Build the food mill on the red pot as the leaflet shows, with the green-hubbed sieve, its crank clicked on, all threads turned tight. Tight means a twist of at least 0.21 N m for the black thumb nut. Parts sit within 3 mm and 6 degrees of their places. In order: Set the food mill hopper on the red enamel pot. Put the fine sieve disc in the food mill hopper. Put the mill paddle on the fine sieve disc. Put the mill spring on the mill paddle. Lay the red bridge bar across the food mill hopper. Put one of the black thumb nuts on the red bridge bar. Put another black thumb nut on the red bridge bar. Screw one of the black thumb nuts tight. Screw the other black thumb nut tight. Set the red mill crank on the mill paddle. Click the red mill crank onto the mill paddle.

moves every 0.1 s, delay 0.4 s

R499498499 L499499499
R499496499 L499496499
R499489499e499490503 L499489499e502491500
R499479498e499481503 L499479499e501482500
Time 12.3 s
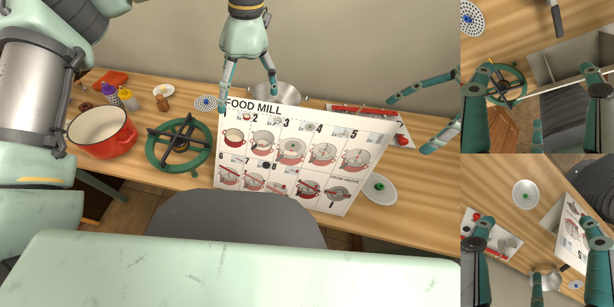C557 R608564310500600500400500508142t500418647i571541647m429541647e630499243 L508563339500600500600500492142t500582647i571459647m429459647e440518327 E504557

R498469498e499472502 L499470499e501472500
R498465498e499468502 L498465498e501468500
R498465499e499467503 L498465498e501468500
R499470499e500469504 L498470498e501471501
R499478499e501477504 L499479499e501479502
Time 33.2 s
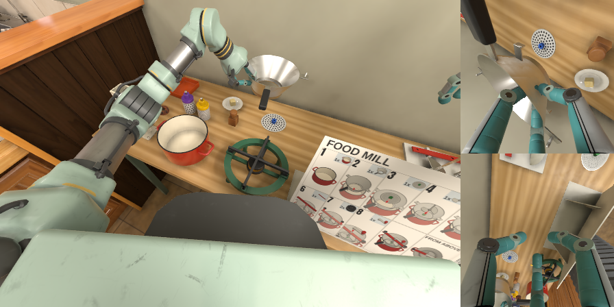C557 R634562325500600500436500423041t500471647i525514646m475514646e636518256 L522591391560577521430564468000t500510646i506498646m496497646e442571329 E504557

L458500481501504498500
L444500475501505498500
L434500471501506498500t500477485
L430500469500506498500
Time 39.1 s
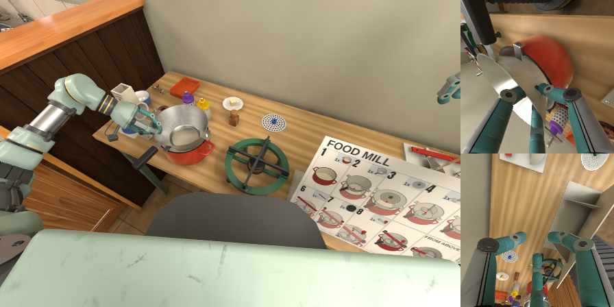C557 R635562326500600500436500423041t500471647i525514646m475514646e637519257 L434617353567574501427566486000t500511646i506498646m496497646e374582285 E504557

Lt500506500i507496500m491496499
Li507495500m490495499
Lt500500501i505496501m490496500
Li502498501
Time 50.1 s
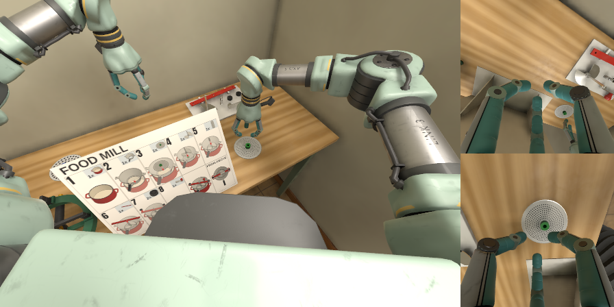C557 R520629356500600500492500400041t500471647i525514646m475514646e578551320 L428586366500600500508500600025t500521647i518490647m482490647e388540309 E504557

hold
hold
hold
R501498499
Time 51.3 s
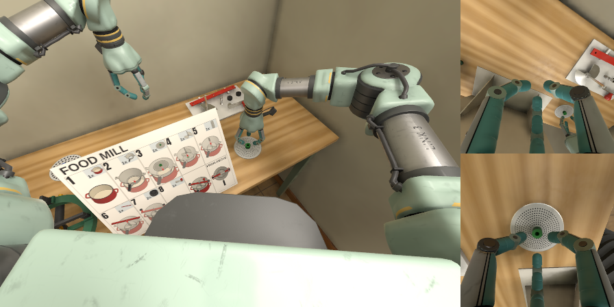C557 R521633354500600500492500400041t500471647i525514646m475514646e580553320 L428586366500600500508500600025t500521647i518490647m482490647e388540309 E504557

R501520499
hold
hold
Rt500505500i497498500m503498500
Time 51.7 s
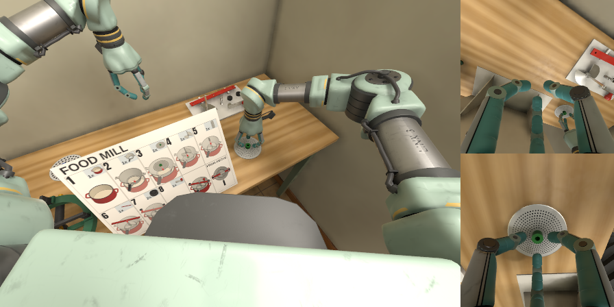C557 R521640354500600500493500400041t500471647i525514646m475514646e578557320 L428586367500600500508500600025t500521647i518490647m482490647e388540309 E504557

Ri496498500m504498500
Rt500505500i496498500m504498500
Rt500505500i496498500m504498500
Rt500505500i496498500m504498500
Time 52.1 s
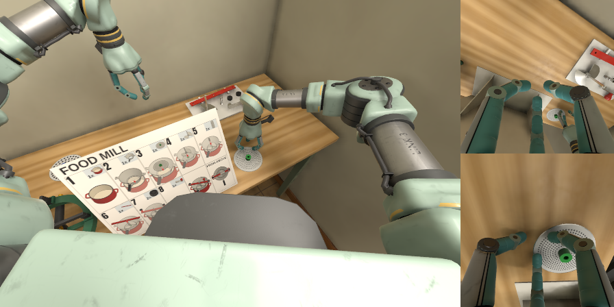C557 R522643354500600500493500400040t500472647i524514646m476514646e578559319 L428586366500600500508500600025t500521647i518490647m482490647e388540309 E504557

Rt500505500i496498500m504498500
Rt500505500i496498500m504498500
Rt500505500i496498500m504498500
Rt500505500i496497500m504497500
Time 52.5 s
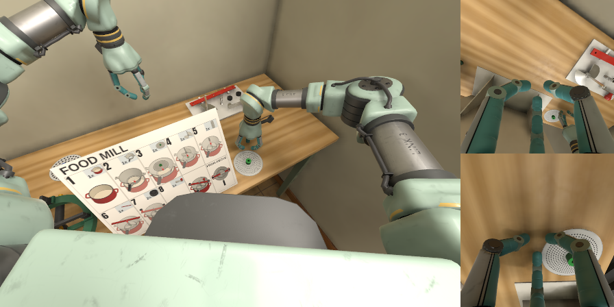C557 R522643354500600500493500400028t500479647i520511647m481511646e578559319 L428586366500600500508500600025t500521647i518490647m482490647e388540309 E504557

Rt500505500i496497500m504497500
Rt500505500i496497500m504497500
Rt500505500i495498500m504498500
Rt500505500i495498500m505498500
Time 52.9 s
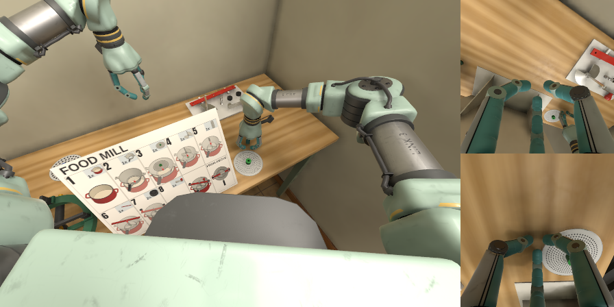C557 R522643354500600500493500400017t500485647i515509647m485509647e578560320 L428586366500600500508500600025t500521647i518490647m482490647e388540309 E504557

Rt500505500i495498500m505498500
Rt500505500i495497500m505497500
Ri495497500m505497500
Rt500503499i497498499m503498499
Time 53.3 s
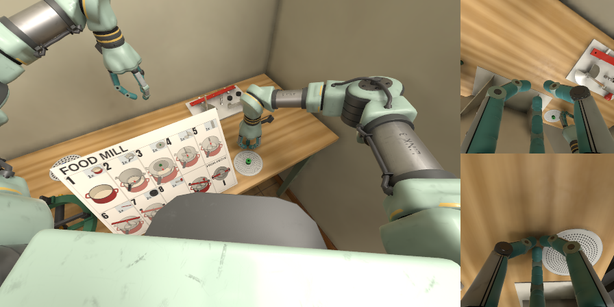C557 R522643354500600500493500400006t500491647i510506647m490506647e578559319 L428586366500600500508500600025t500521647i518490647m482490647e388540309 E504557

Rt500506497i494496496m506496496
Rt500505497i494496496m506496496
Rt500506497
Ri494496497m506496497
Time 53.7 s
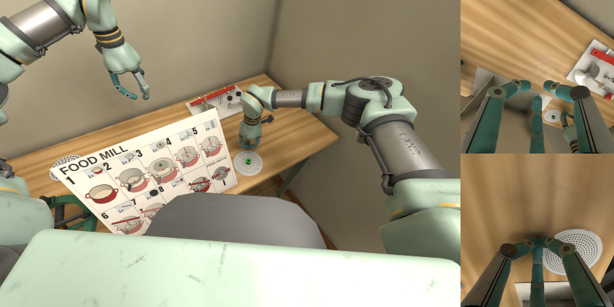C557 R522643354500600500493500400000t500494647i507505647m493505647e578559320 L428586366500600500508500600025t500521647i518490647m482490647e388540309 E504557

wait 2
R501493499t500503498i496497497m504497497
R501487498t500492499i505503499m495503499
R501481496t500481500i515508500m485508500
R500480494t500479500i518509500m483510500
R500481490
R500484486
R501488482i503502500
R501491480
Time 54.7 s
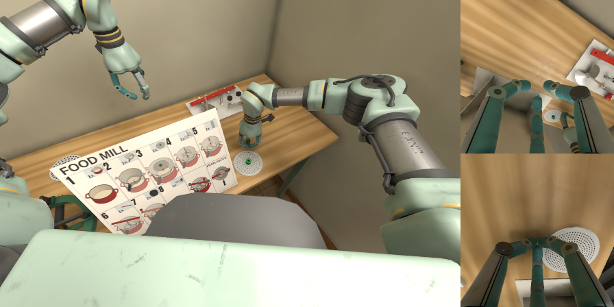C557 R522640354500600500493500400018t500482647i514509647m486509647e579557319 L428586366500600500508500600025t500521647i518490647m482490647e388540309 E504557

R500494479m499500500
R500496478
R500496478
R500497478
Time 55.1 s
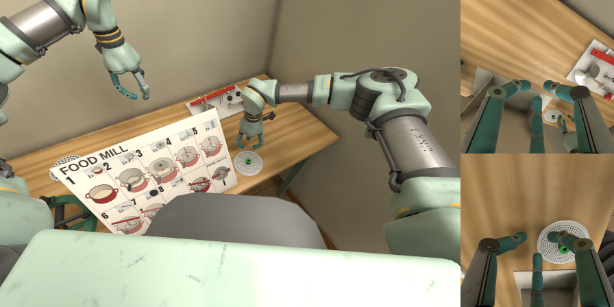C557 R521636350500600500493500400040t500472647i525514647m476514647e581554319 L428586366500600500508500600025t500521647i518490647m482490647e388540309 E504557

R500496478
R500497478
R500496478
R500497480
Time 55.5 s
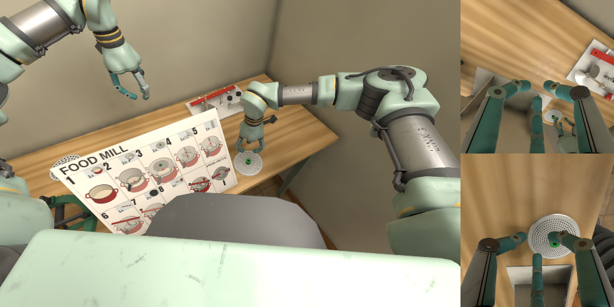C557 R521635344500600500493500400041t500472647i525514647m475514647e583553318 L428586367500600500508500600025t500521647i518490647m482490647e388540309 E504557

R501497485
R501498491
hold
hold
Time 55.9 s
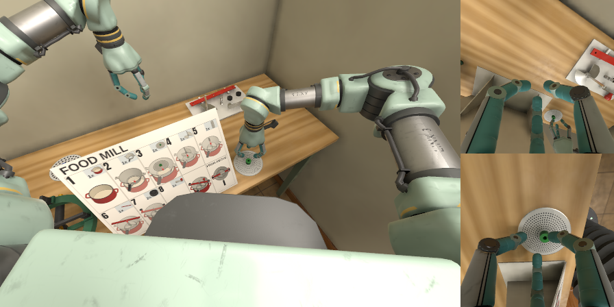C557 R521634338500600500493500400041t500472647i525514647m475514647e585553318 L428586367500600500508500600025t500521647i518490647m482490647e388540309 E504557

hold
R501510498
R501521497
R501529497
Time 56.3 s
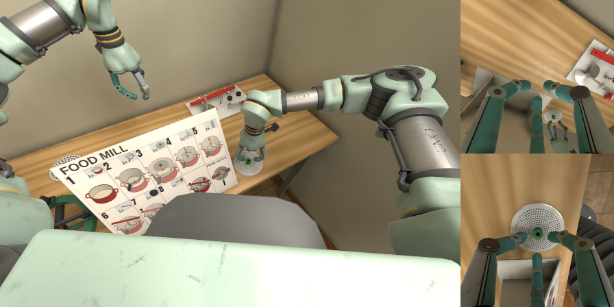C557 R521634335500600500493500400041t500472647i525514647m475514647e585553318 L428586367500600500508500600025t500521647i518490647m482490647e388540309 E504557

R501529497
R501520498
hold
hold
Rt500505500i496498500m504498500
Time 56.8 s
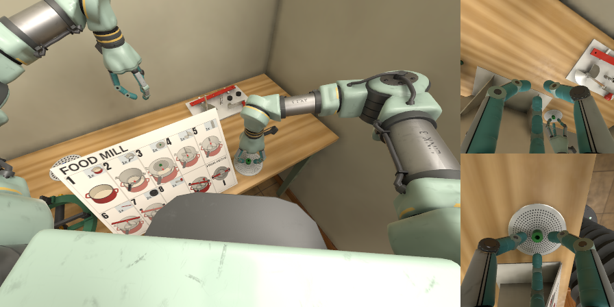C557 R521640335500600500493500400041t500472647i525514647m475514647e585558318 L428586367500600500508500600025t500521647i518490647m482490647e388540310 E504557

Rt500506500i495497500m505497500
Rt500506500i495497500
Rt500506500i495497500m505497500
Rt500506500i495497500m505497500
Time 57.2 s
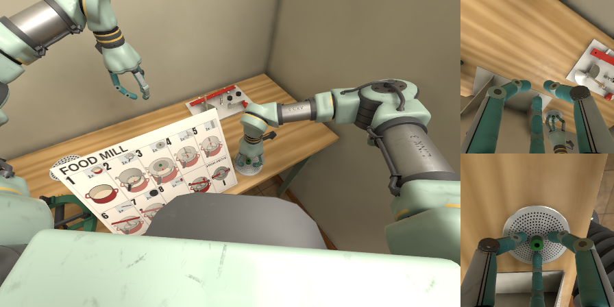C557 R521644334500600500493500400041t500472647i525514647m475514647e584560318 L428586367500600500508500600025t500521647i518490647m482490647e388540309 E504557

Rt500506500i495497500m505497500
Rt500506500i495497500m505497500
Rt500506500i495497500m505497500
Rt500502499i498499499m502499499
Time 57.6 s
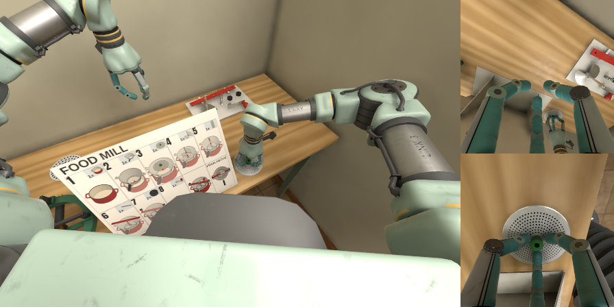C557 R521644334500600500493500400027t500480647i519511647m481511647e584560318 L428586367500600500508500600025t500521647i518490647m482490647e388540309 E504557

Rt500507496i491495495m508495495
Rt500511493i485492491m514492491
Rt500514492i482490489m517490489
Rt500513493i483490490m517490490
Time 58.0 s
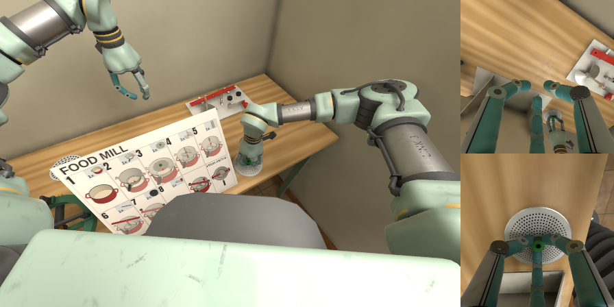C557 R521644334500600500493500400019t500484648i516509648m485509648e584560318 L428586367500600500508500600025t500521647i518490647m482490647e388540309 E504557

Rt500513494
hold
hold
R501488499
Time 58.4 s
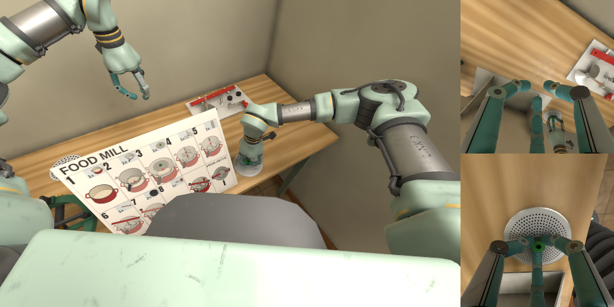C557 R521644334500600500493500400016t500486646i515508646m485508646e584560318 L428586367500600500508500600025t500521647i518490647m482490647e388540309 E504557

R502477500
R505459501
R508447503
R510437504
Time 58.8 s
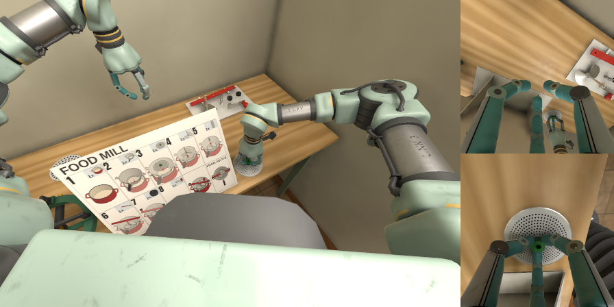C557 R521644334500600500493500400016t500485646i515508646m486508646e584560318 L428586367500600500508500600025t500521647i518490647m482490647e388540309 E504557

R510432504
R509430503
R507429503
R504429502
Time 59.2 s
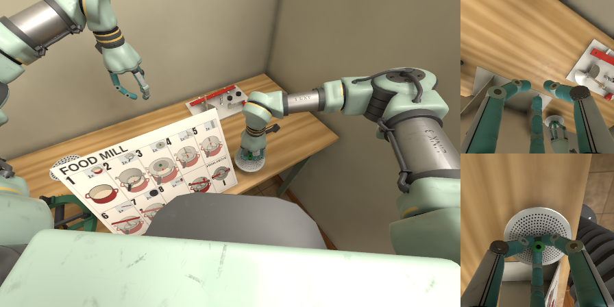C557 R522630335500600500493500400016t500485646i515508646m486508646e587550317 L428586367500600500508500600025t500521647i518490647m482490647e388540309 E504557

R501428501
R498428500
R495428499
R492429499
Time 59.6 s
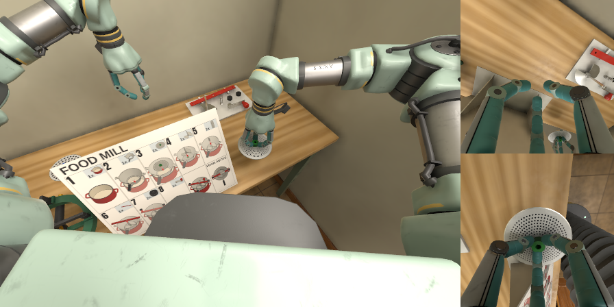C557 R524609337500600500493500400016t500485646i515508646m486508646e590536315 L428586367500600500508500600025t500521647i518490647m482490647e388540309 E504557

R491430498
R491431498
R491435498
R493445498
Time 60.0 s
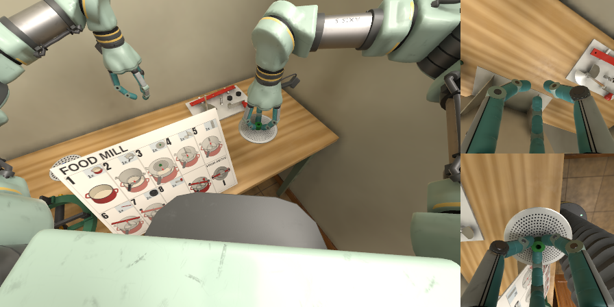C557 R523587337500600500493500400016t500485646i515508646m486508646e589522312 L428586367500600500508500600025t500521647i518490647m482490647e388540309 E504557

R494457498i483492491
R497473498
hold
hold
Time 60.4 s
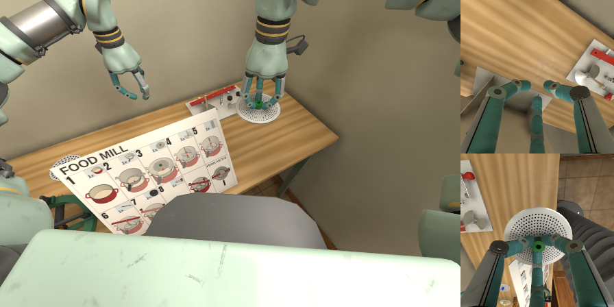C557 R520567337500600500493500400016t500485646i515508646m486508646e585510309 L428586367500600500508500600025t500521647i518490647m482490647e388540309 E504557

hold
hold
B500499499
B499493489
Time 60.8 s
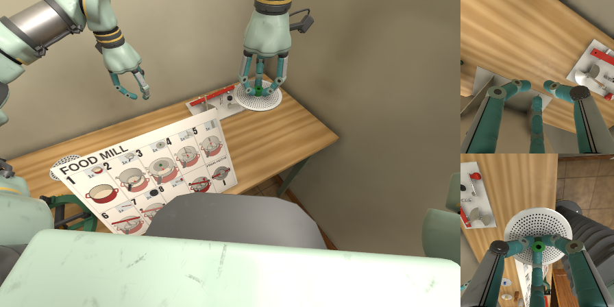C557 R519561337500600500493500400016t500486646i515508647m485508646e583506307 L428586367500600500508500600025t500521647i518490647m482490647e388540310 E504557

B497483472
B493473454
B491467443
R509498497 B491466442
B493470450
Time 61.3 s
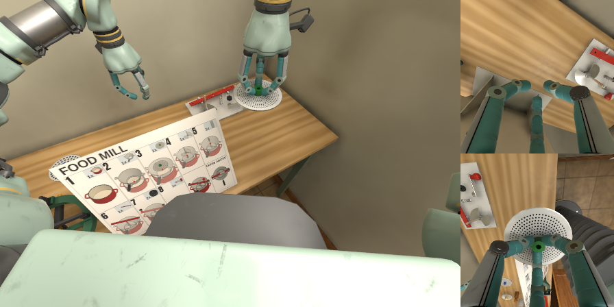C557 R520561337501600500493500400016t500486646i514509647m485508646e588506306 L428586366501600500508500600025t500521647i518490647m482490647e392540311 E504557

B496480467
B500492483
B508501484
B519504470
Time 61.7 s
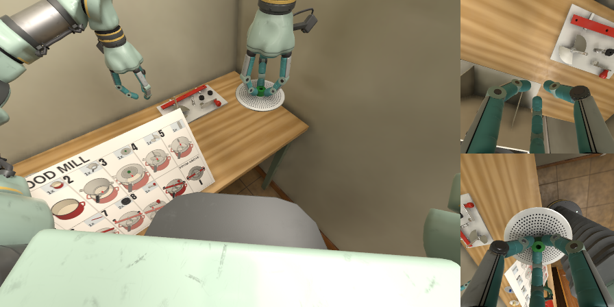C557 R520561337499600500493500400016t500486646i515509647m485508646e585506305 L429585366500600500508500600025t500521647i518490647m482490647e390540311 E504557

B529503452
B535502443
B534501444
B527500455
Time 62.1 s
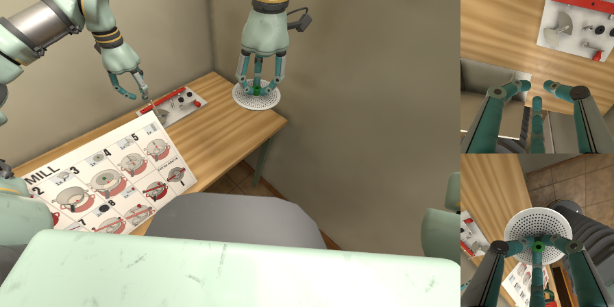C556 R518560338500600500493500400016t500486646i514509647m485508646e583506310 L427586367500600500508500600025t500521647i518490647m482490647e389540314 E504557

B515500474
hold
hold
hold
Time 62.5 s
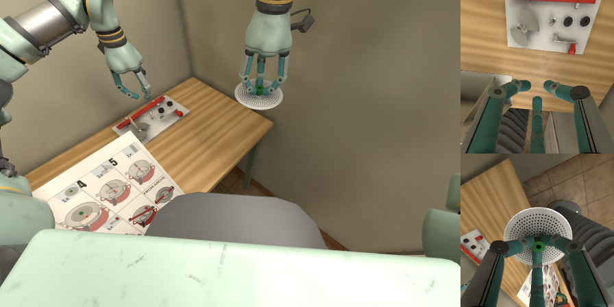C557 R520562338500600499493499400016t500486646i514509647m485508646e585506305 L429587367500600499508501600025t500521647i518490647m482490647e390540311 E504557

hold
hold
hold
hold
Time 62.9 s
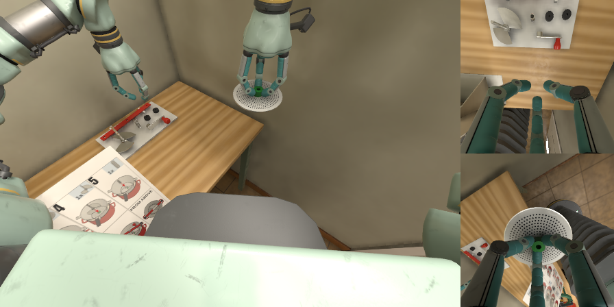C557 R519560336500600500493500400016t500486646i514509647m485508646e583506307 L428585365500600500508500600025t500521647i518490647m482490647e387540309 E504557

hold
hold
hold
hold
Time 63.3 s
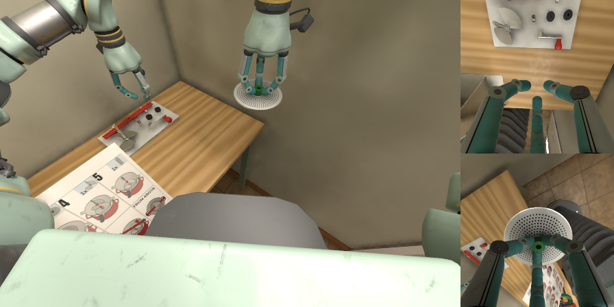C557 R519561338500600499493499400016t500486646i514509647m485508646e583506307 L428586367500600499508501600025t500521647i518490647m482490647e388540309 E504557

Rt500512494i483491490m517491491
hold
hold
L495501497500497500500
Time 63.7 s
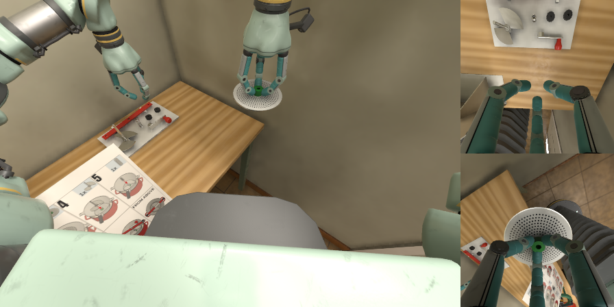C557 R519561337500600500493500400016t500486646i514509647m485508646e583506308 L428586367500600500508500600025t500521647i518490647m482490647e388540310 E504557

L486506496500493500500
L474514495500488500500
L464521494500483500500
L456526494500479500500
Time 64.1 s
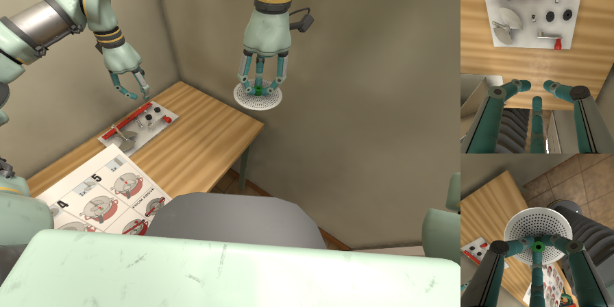C557 R519561337500600500493500400016t500486646i514508646m485509646e583506307 L428586367500600500508500600025t500521647i518490647m482490647e388540309 E504557

L451529493500477500500
L449530492501476501500
L449530492501475501500
L450530492500476501500
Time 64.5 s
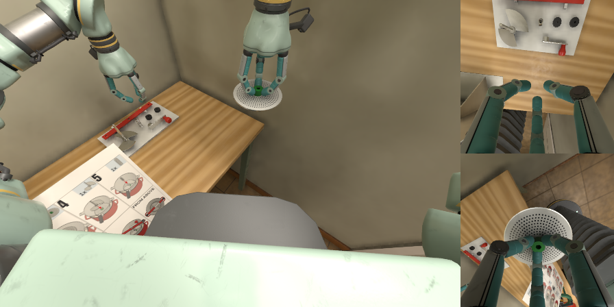C557 R519561337500600500493500400016t500486646i514508646m485509646e583506307 L420591366500600500495500600025t500521647i518490647m482490647e383544305 E504557

L451529492500476500500
L456526493500479500500
L463521494500482501500
L475514496500487501500
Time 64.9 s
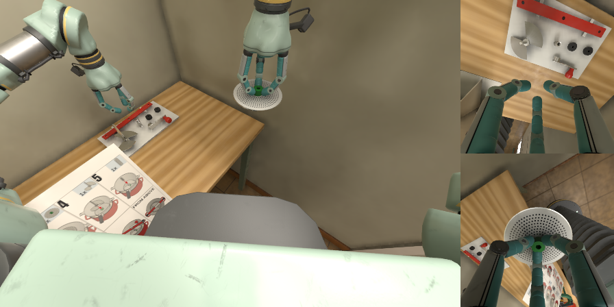C557 R519561337500600500493500400016t500486646i514508646m485509646e583506307 L405600364500600500470500595025t500521647i518490647m482490647e377549298 E504557

L486507497
hold
hold
hold
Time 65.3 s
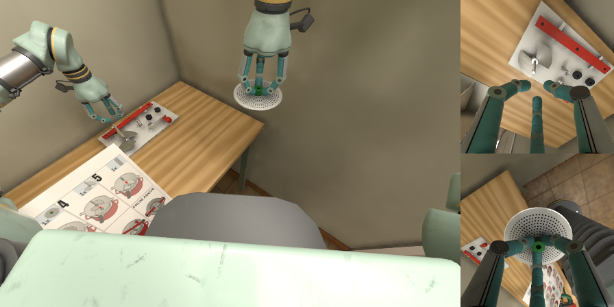C557 R519561337500600500493500400016t500486646i514508646m485509646e583506307 L391609363500600500450501587025t500521647i518490647m482490647e373553294 E504557

L501507497501500500500
L501516496
L501527495
L501534495
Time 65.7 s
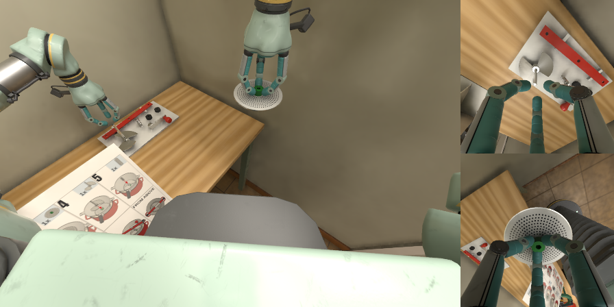C557 R519561337500600500493500400016t500486646i514508646m485509646e583506307 L388610363500600500446500584025t500521647i518490647m482490647e373554293 E504557

L501536496
L501534497t500499500i499501500m501501500
L501528499t500496499i495503498m505503498
L501521499t500498500i498501500m502501500
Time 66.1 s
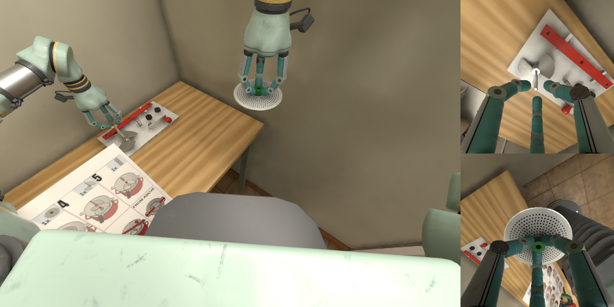C557 R519561337500600500493500400016t500486646i514508646m485509646e583506308 L388617362500600500446500584025t500521647i518490647m482490647e373557292 E504557

L501513499t500496499i495503498m505503498
Lt500500501i501500501m499499501
Lt500501500
Lt500497501i498501501m502501501
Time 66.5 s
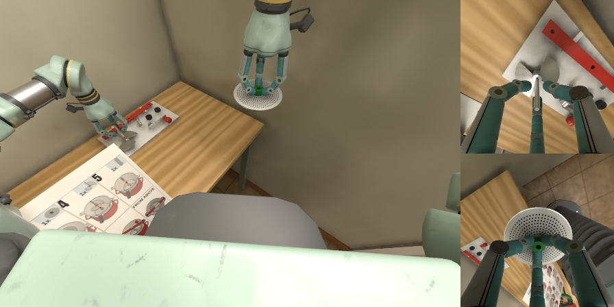C557 R519561337500600500493500400016t500486646i514508646m485509646e583506307 L388627361500600500446500584019t500518646i515491646m485491646e373561292 E504557

Lt500495500i496502500m504502500
Lt500495500i495502500m505503500
Rm518491490 Lt500494500i495503500m505503500
Lt500495500i495503500m505503500
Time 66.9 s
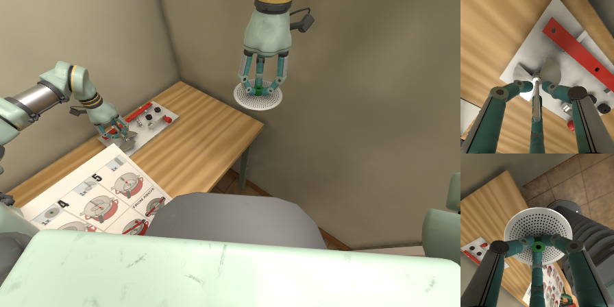C557 R519561337500600500493500400016t500486646i514508646m485509646e583506307 L388629362500600500446500584019t500518647i515492647m485491647e373562292 E504557

Lt500495500i495503500m505503500
Lt500498499i498501499m502502499
Lt500495497i493504495m507504495
Lt500491494i488507491m512507491
